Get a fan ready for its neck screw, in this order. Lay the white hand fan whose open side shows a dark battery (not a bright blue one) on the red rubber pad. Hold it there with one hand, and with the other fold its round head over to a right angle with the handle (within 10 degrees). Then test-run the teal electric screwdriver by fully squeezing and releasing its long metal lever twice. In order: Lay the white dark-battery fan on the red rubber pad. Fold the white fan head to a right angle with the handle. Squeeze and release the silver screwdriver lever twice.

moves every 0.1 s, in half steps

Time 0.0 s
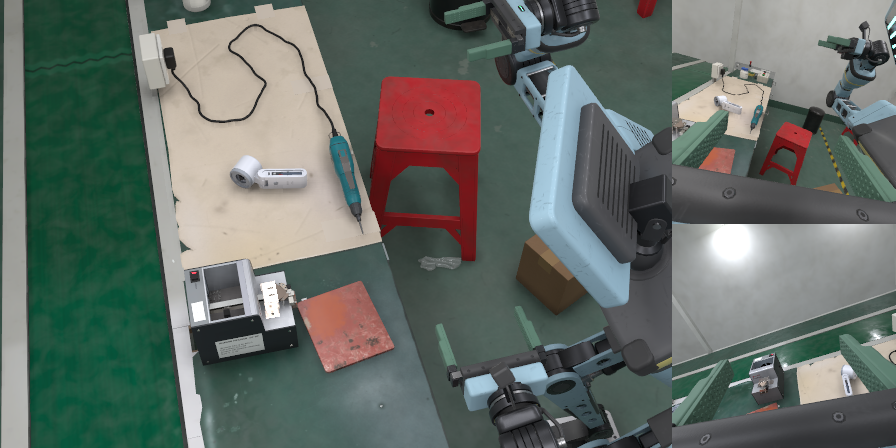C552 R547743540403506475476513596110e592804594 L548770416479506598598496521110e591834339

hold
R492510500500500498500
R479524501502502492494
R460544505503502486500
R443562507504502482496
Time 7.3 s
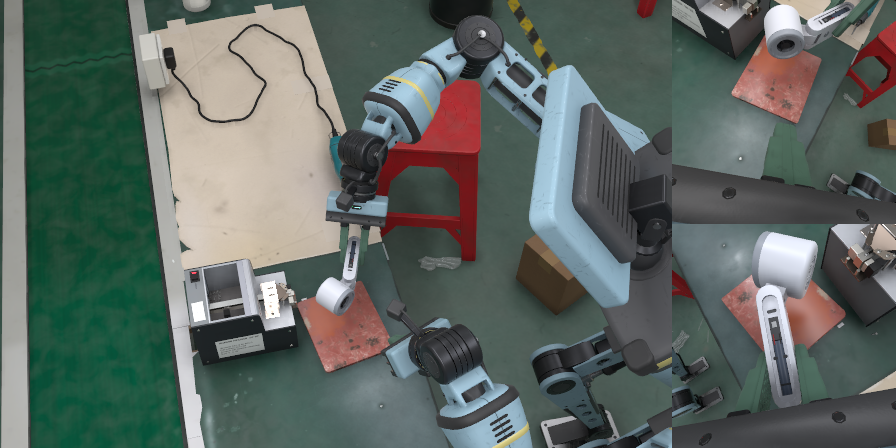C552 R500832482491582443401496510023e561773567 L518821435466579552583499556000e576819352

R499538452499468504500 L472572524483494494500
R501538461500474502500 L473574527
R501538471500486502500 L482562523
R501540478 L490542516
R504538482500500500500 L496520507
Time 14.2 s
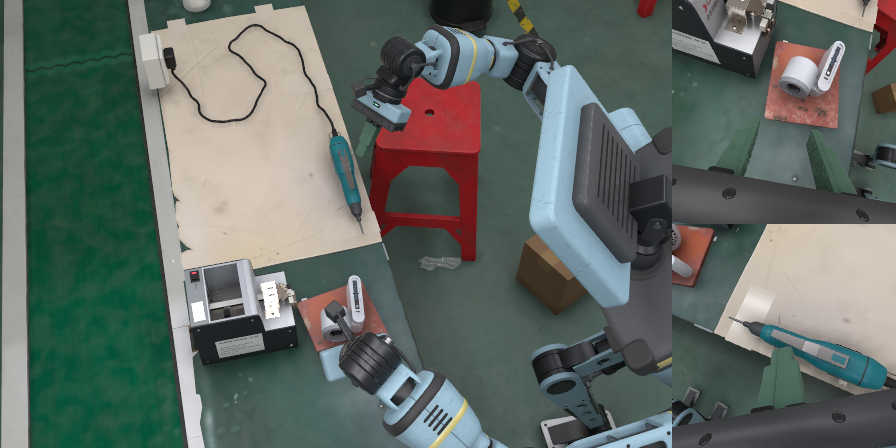C552 R505829547461582458427500568000e595808594 L497821431482582555595500531050e568809366

R464552463
R470552470
R481546483
R493536494
R499526498
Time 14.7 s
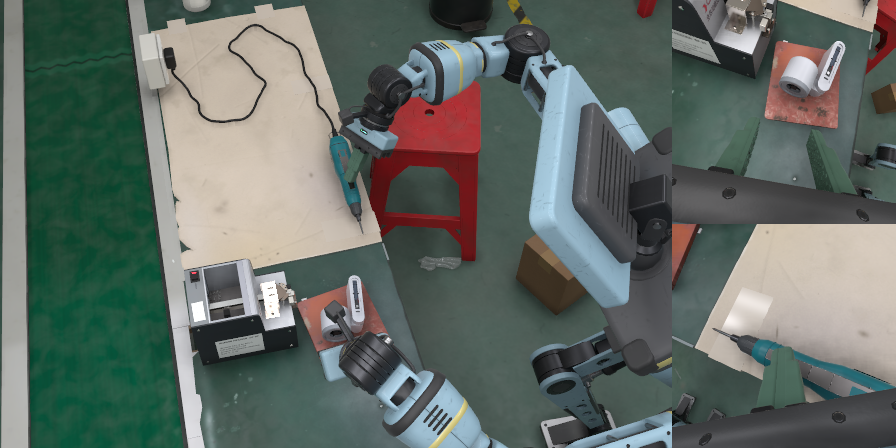C552 R499841542461582458427500568000e592801593 L497821431482582555595500531050e568809366

R500520498
R500520498
R500516500
hold
hold
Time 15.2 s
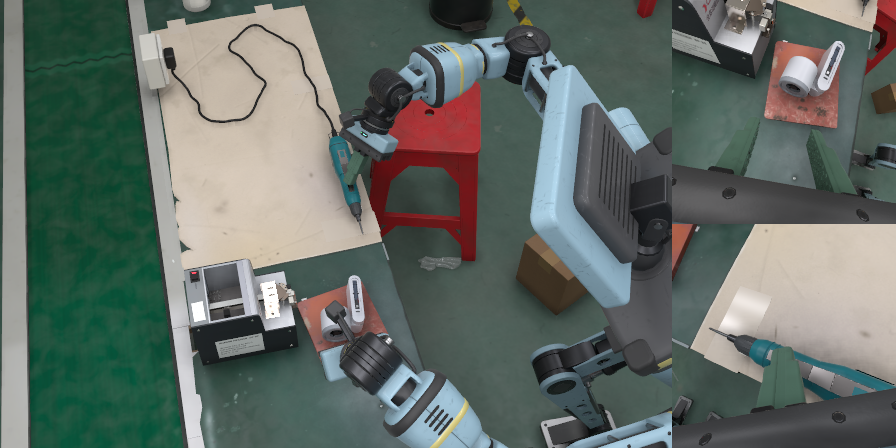C552 R499842542459581458427499568000e592802594 L497820431482582555595500531050e568809366

R502502500
R502490500
R500484500
R500484500
R500490500
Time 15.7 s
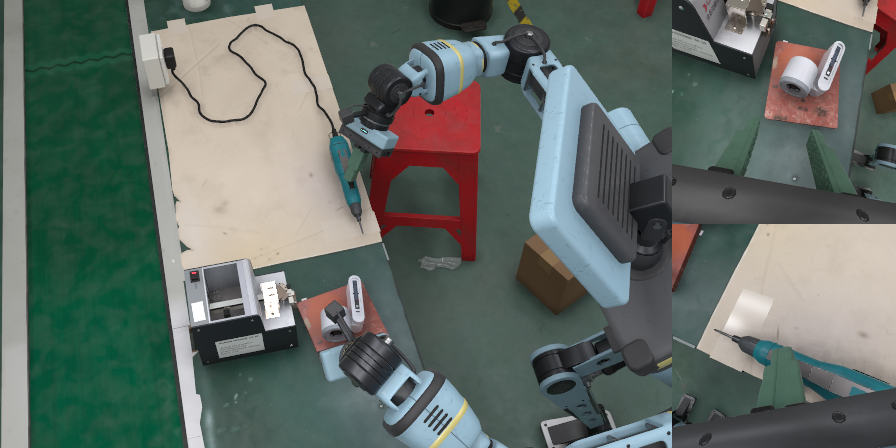C552 R499839542460582458427500568000e592801594 L497821431482582555595500531050e568809366

R500498500
R500510500
R500520500
R500522500
R500520500
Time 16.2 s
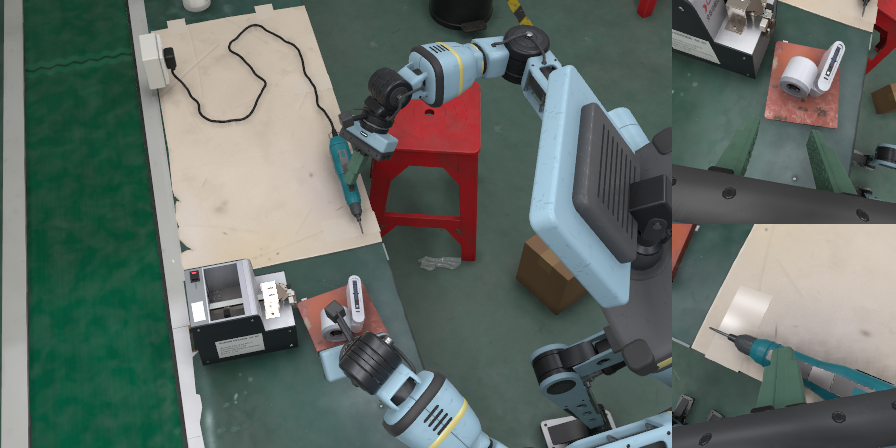C552 R499842542460582458427499568000e592802594 L497821431482582555595500531050e568809366

R500514500
hold
hold
R502494499
R504470501501500496520
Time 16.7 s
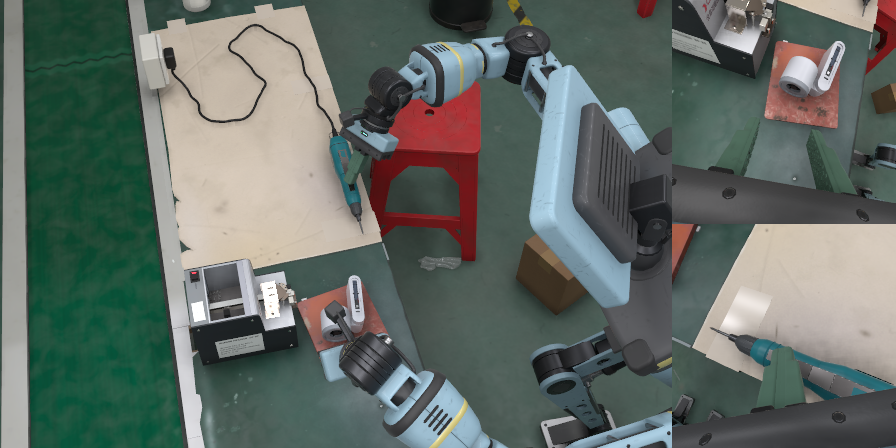C552 R499840542460582458427500568000e592802594 L497821431482582555595500531050e568809366

R508436508500500498500
R516412518500500500540
R523404524500500500528
R527410527500500500526
R521430523
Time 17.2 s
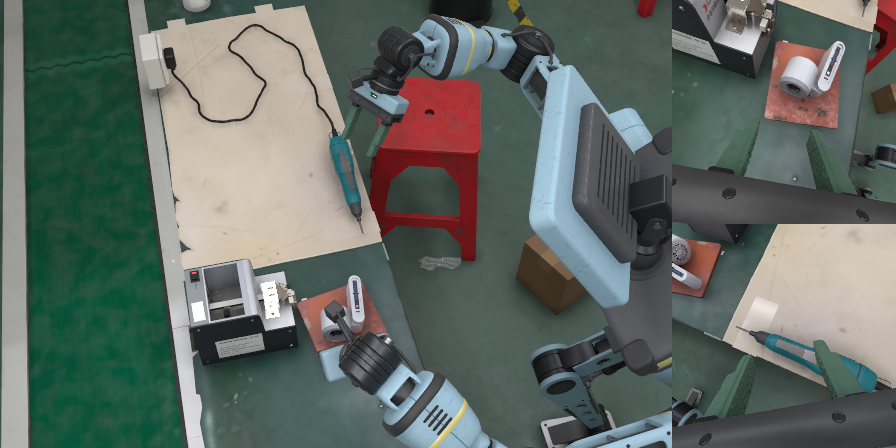C552 R505818547460582458427500568060e593802594 L497821431482582555595500531050e568809366

R515454516
R506478508
R501494502
hold
hold
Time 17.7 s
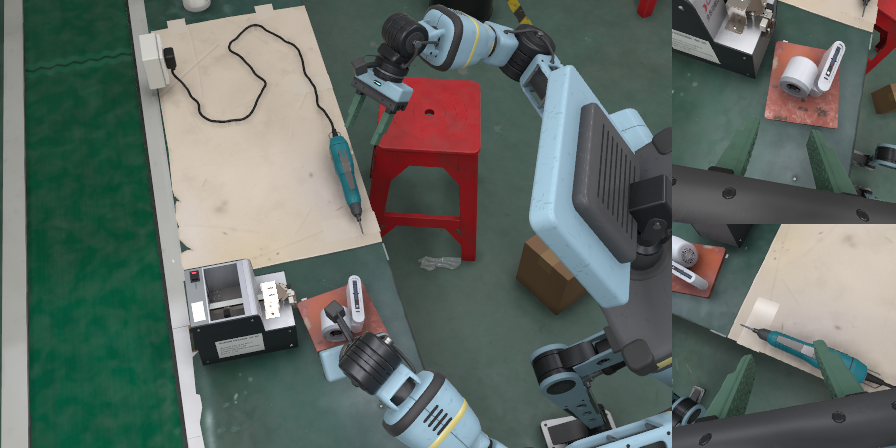C552 R506814549461582458427500568060e593801594 L497821431482582555595500531050e568809366

hold
hold
hold
hold
hold
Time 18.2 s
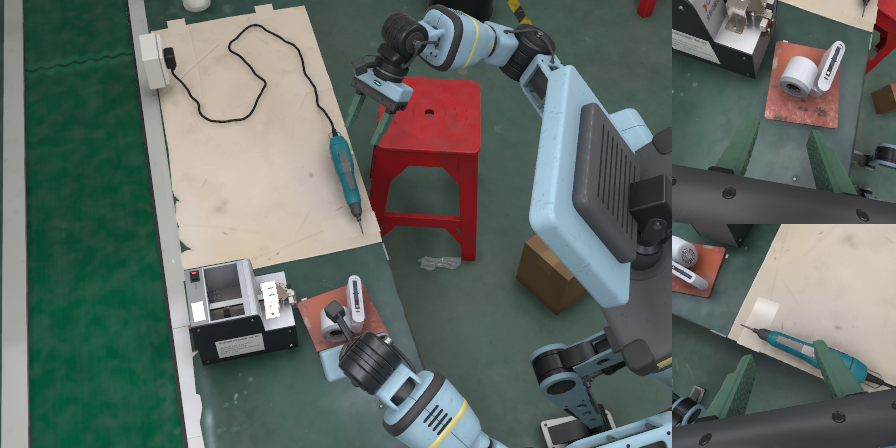C552 R506814549461582458427500568060e593801594 L497821431482582555595500531050e568809366

hold
hold
hold
hold
hold
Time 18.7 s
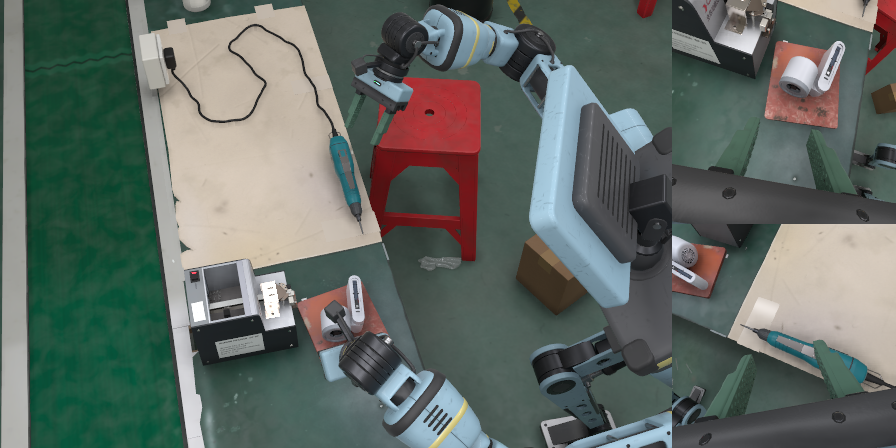C552 R506814549461582458427500568060e593801594 L497821431482582555595500531050e568809366

done
